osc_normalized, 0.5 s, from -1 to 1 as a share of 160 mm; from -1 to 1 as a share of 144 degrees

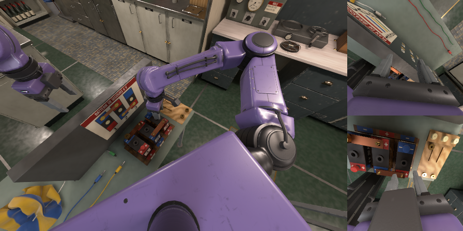R 383 -92 186, 0 1 -100, 76 -64 -1, 42. L 502 199 323, 0 0 -100, 88 -48 1, 66. Base. Head -27 62. Camera 107 -29 666, 42 -22 -88, -46 -89 0

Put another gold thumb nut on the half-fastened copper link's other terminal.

[0.100, -0.691, -0.220, 0.001, 0.000, 0.269, 0.10, 0.000, 0.000, 0.000, 0.000, 0.000, 0.000, -0.40, 0.000, 0.000, 0.000, 0.000, 0.000]
